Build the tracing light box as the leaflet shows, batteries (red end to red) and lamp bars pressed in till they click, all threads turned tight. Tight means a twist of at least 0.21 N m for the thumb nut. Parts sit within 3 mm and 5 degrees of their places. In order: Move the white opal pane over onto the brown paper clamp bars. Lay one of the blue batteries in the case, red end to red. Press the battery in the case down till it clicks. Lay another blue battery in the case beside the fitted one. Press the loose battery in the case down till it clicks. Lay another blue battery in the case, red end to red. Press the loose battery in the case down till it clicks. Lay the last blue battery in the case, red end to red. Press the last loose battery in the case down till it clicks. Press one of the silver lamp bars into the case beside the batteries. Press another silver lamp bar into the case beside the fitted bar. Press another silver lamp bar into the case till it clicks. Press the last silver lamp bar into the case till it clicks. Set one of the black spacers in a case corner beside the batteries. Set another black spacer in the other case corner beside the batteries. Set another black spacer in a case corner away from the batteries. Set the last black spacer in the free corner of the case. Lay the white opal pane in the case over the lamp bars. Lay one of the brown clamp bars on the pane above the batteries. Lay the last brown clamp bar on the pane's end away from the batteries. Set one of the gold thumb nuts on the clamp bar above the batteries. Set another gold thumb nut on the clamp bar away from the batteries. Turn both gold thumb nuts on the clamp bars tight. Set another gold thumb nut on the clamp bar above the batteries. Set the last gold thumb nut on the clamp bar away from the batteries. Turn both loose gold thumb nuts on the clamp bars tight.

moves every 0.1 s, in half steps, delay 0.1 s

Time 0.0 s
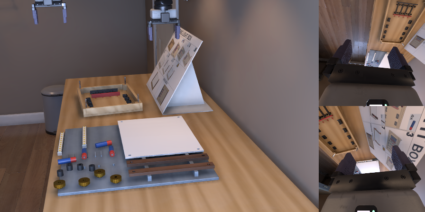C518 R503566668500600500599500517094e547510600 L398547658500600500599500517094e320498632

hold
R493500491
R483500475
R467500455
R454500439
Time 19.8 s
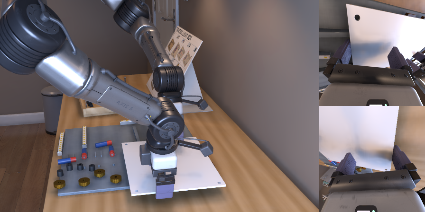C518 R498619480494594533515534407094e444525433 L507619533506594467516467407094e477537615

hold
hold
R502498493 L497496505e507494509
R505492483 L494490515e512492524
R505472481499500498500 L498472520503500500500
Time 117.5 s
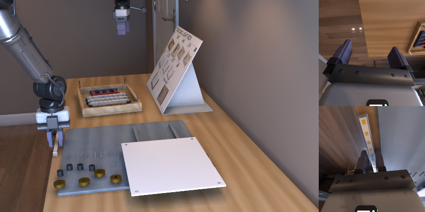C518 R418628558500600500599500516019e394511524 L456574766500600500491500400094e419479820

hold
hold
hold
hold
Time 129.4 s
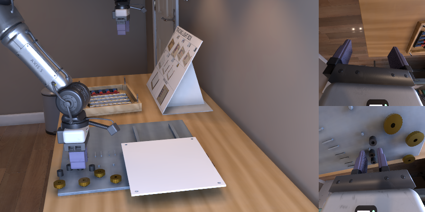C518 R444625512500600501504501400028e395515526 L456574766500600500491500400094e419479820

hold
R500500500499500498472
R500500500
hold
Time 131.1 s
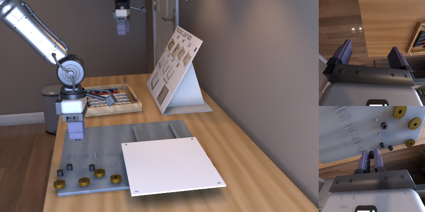C518 R442607523500600500504500400014e392496520 L456574766500600500491500400094e419479820

R477502613
R479502614
R480502616e500534510
R480500613
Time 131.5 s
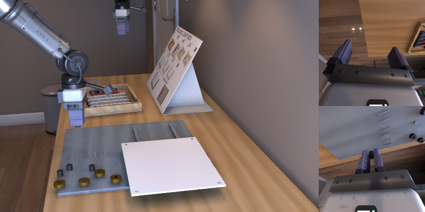C518 R437607551500600500504500400014e390502521 L456574766500600500491500400094e419479820

R480500613
R477502616
R479502614
R480502613
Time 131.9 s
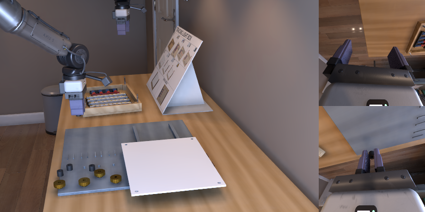C518 R433607575500600500504500400014e390514526 L456574766500600500491500400094e419479820

R477502613
R479502614
R480500613
R479500614
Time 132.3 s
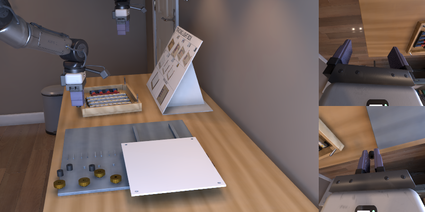C518 R429607599500600500504500400014e388532537 L456574766500600500491500400094e419479820

R477500613e502580570
R477502613e504578579
R480502613e502574586
R479500614e500568592
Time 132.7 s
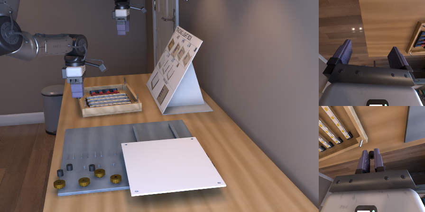C518 R425607620500600500504500400014e389544549 L456574766500600500491500400094e419480820

R479500614e501562597
R480500613e500556600
R479502614e500550602
R477500613e498542604
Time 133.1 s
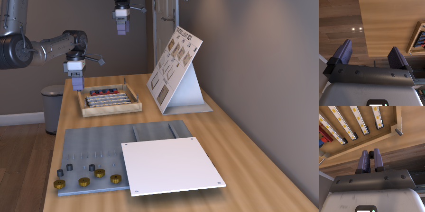C518 R421607647500600500504500400014e389560575 L456574766500600500491500400094e419479820

R477500613e500534605
R479500612e501528604
R480500613e501522607
R481500610e500514602
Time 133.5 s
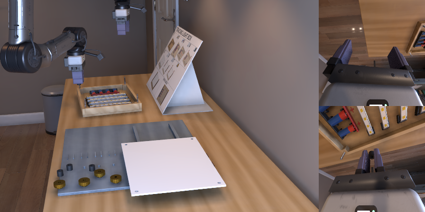C518 R417607668500600500504500400014e389566592 L456574766500600500491500400094e419479820

R482500596e500508590
R486500575e499502570
R492500542
hold
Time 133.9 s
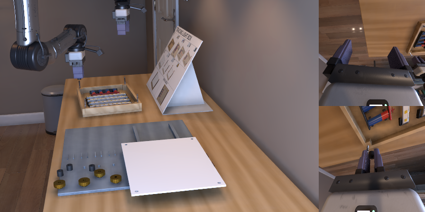C518 R413607690500600500504500400014e389568613 L456574766500600500491500400094e419479820

R499500498
hold
hold
hold
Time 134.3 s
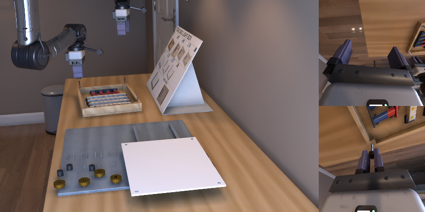C518 R413607691500600500504500400014e389568613 L456574766500600500491500400094e419479820

hold
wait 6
R500510500
R499524498
R499534498
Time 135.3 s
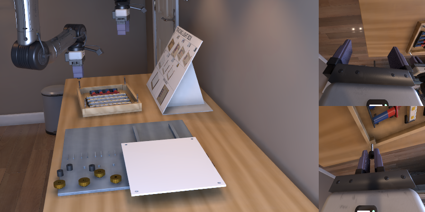C518 R413608691500600500504500400014e389568613 L456574766500600500491500400094e419479820

R499538498
R500538500
R500534500500500500513
R500520500
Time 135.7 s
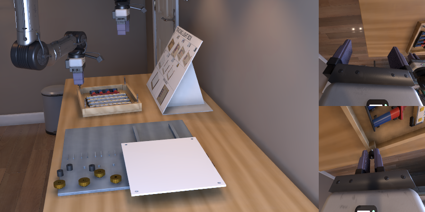C518 R413617690500600500504500400014e389568612 L456574766500600500491500400094e419479820

hold
hold
hold
hold
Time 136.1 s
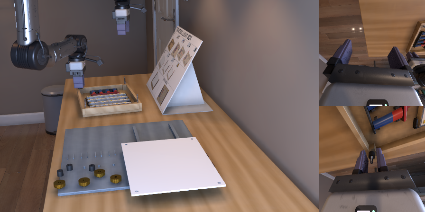C518 R413618690500600500504500400027e389568612 L456574766500600500491500400094e419479820

hold
hold
R500478500
R501454494
R504444466500502500500e501500466
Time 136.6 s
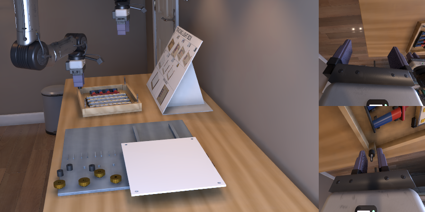C518 R413614690500600500504500400027e388568612 L456574766500600500491500400094e419479820

R510448433500504500500
R515468403500506500500
R516488392500506500500
R517500387499508498500e495482394
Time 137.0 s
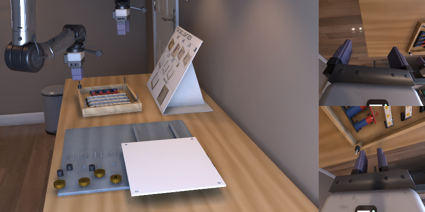C518 R415606672500600500500500400027e387566596 L456574766500600500491500400094e419479820

R516502385499508498500
R517502384500508500500
R517500387500506500500
R517500387498506501500
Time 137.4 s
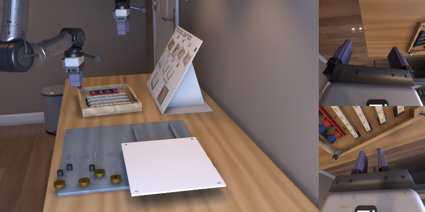C518 R418606648500600500495500400027e385560573 L456574766500600500491500400094e419480820

R517500387498508501500e500446400
R517502387500508500500
R518500385500508500500
R515500388500506500500
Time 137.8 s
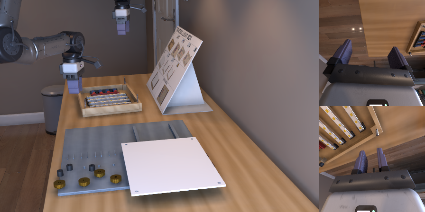C518 R422606624500600500489500401027e384547553 L456574766500600500491500400094e419479820

R515500388500506500500
R517500387499508498500
R518500385499508498500
R517502387500506500500
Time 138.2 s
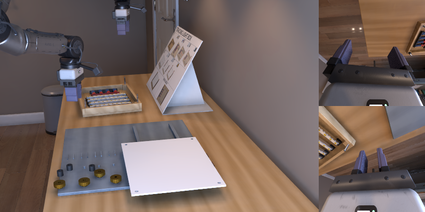C518 R425606600500600500484500401027e384530536 L456574766500600500491500400094e419479820

R517500387500506500500e513414443
R517500387500508500500e516414449
R517500387500508500500
R517500387500506500500
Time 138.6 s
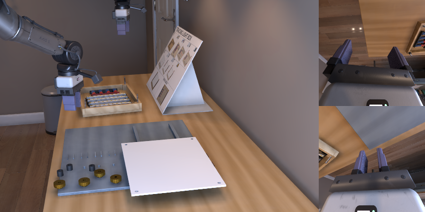C518 R429607576500600500479500402027e386512525 L456574766500600500491500400094e419480820

R517500387500506500500
R517500387500508500500
R517500387498508501500
R516500385498508501500
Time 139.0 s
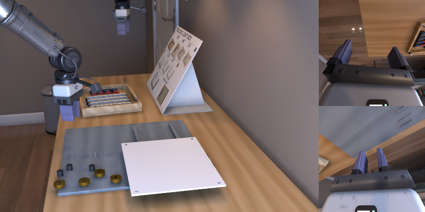C518 R431607555500600500474500403027e388501521 L456574766500600500491500400094e419480820

R515500388500506500500
R515498388500506500500
R517500389500508500500
R517506389499508498500
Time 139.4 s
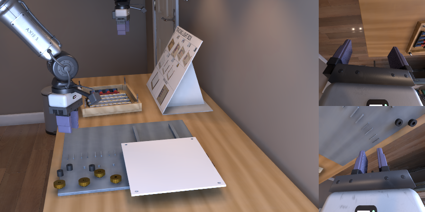C518 R435606528500600500469500405027e390493519 L456574766500600500491500400094e419480820

R516516398499506498500
R511530430500504500500
R505540465
R500530490
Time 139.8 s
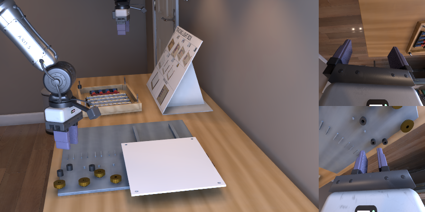C518 R437612512500600501465501406027e390499521 L456574766500600500491500400094e419480820

R499512498
hold
hold
hold
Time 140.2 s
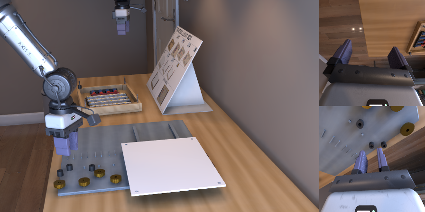C518 R437613512500600500466500406027e390501521 L456574766500600500491500400094e419480820

hold
hold
R500514500
R502528499
R501538502
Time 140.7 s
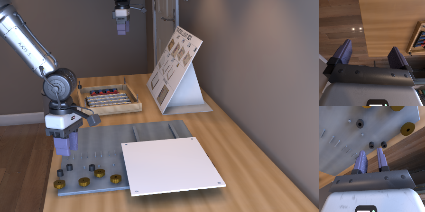C518 R437614511500600500466500406027e390502521 L456574766500600500491500400094e419480820

R501540502
R501538502
R501532502
R500518500
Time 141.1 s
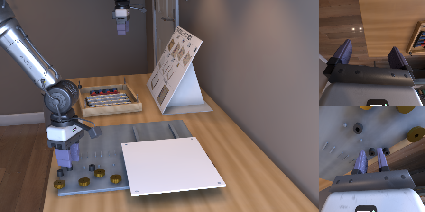C518 R437623512500600500466500406027e391510524 L456574766500600500491500400094e419480820

hold
hold
R500500500498500501473
hold
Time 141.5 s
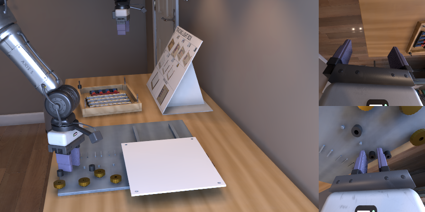C518 R437625512500600500466500406027e391513525 L456574766500600500491500400094e419480820

R500500500500500500500
hold
hold
hold
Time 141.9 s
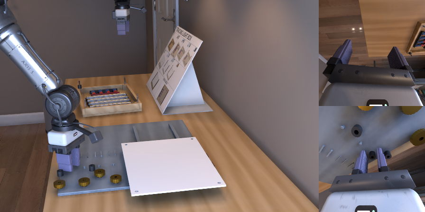C518 R437625512500600500465500406017e391513525 L456574766500600500491500400094e419480820

hold
hold
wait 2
R500478500
R501454502
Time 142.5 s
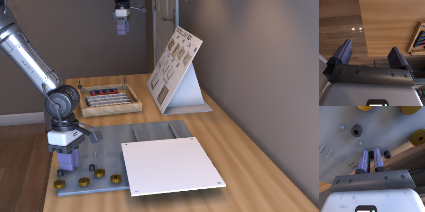C518 R437625512500600500466500406015e391513525 L456574766500600500491500400094e419480820

R502426506
R502414519
R504432550
R509464588
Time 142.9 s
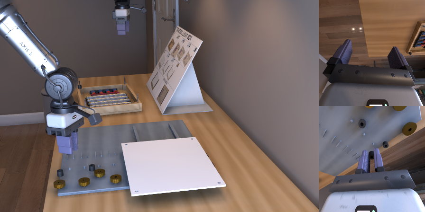C518 R438609514500600499466499406015e390496520 L456574766500600500491500400094e419480820

R511490609
R512500611
R512500608
R512500608
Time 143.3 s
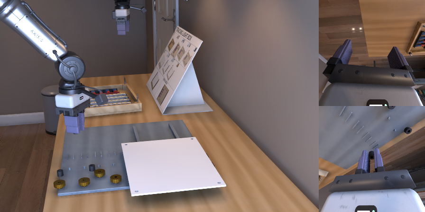C518 R440606536500600500466499406015e390499520 L456574766500600500491500400094e419480820

R512500611
R513502610
R513500610
R512500608
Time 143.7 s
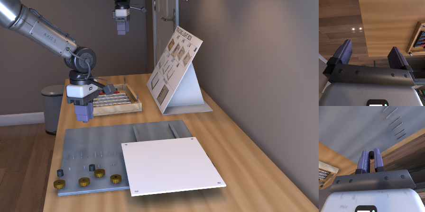C518 R443606560500600500466500406015e390511525 L456574766500600500491500400094e419480820

R511500609
R512502611e517572540
R511502609
R512500608
